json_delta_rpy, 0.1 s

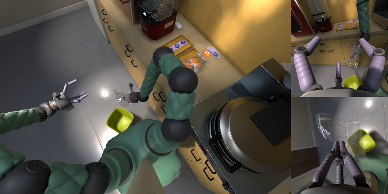R 461 -69 728, 57 49 -66, 31 -87 -38, 4. L 478 109 1049, 14 -99 -7, -95 -16 28, 102. Camera 25 -29 1714, 32 -19 -93, -51 -86 0

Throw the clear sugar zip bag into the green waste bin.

{"right": {"position": {"x": -3.2, "y": 10.4, "z": -21.5}, "rotation": {"roll": 0.0, "pitch": 0.0, "yaw": 1.7}, "grip": 0.00}}
